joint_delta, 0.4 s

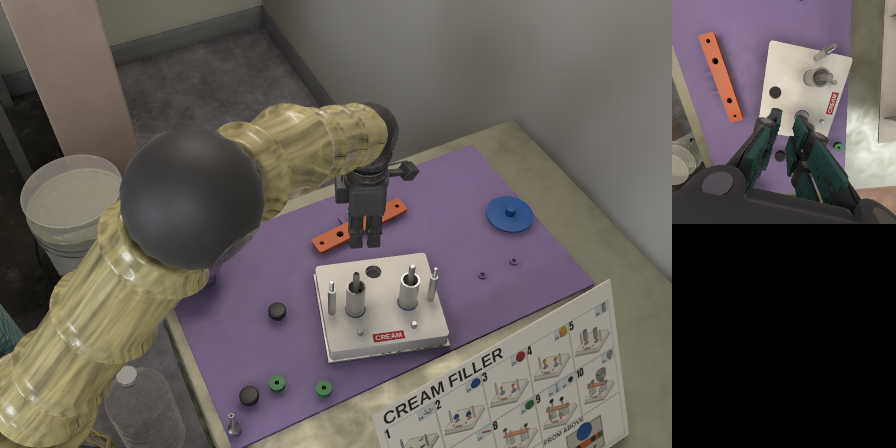R joints 160 25 4 111 -32 -52 66, 661 -355 198, 0 0 -100, -77 -64 0, 18. Torso joints 518. Base. Camera 26 -761 1132, 51 38 -77, 59 -81 0

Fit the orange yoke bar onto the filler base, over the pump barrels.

R386491573438470517421534 B500500500
